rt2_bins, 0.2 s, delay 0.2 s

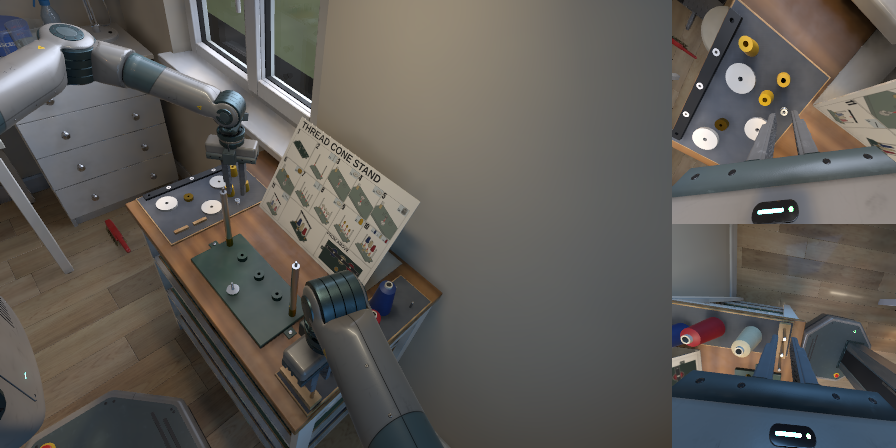R 470 -259 132, 0 0 -100, -100 -5 0, 22. L 640 326 64, 0 0 -100, 74 -68 0, 28. Base. Camera 269 -418 798, 52 46 -72, 75 -64 13

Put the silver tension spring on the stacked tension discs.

0 128 128 128 128 128 128 210 128 128 128 128 129 128 200 128 128 128
